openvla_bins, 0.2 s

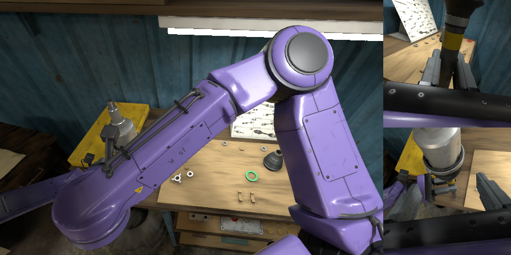R -168 82 428, -20 -12 97, 97 -17 18, 94. L -184 143 596, 97 -18 17, 25 68 -69, 25. Base. Head -23 45. Camera 714, 0 -71 -71

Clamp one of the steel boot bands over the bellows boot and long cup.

128 127 129 128 128 128 255 128 128 128 128 128 128 39 128 128 128 128 128
